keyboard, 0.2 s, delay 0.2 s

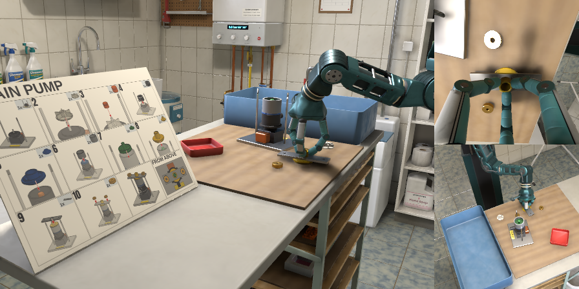R 240 332 1053, 0 100 0, 54 0 -84, 19, tips 0 -21 149, 15 9 148, -13 8 148. Base. Camera 371, 1 29 96, 100 -2 0

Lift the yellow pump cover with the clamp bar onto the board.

> r20 z8 thumb 0 -11 5 index 12 7 7 middle -13 7 6
